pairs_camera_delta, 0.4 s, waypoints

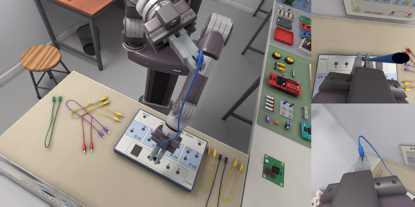R 77 -73 332, 50 83 -25, -85 52 3, 3. L -2 206 657, -43 83 35, -83 -52 22, 12. Base. Camera 806, 12 -55 -83

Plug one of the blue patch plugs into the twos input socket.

R: position x=-2 y=+6 z=+6 grip=-3 | L: position x=+6 y=-2 z=+5 rotation rx=-0.1 ry=+0.0 rz=+0.0 grip=-11 | base forward=+0 left=+0 turn_left=+0.0
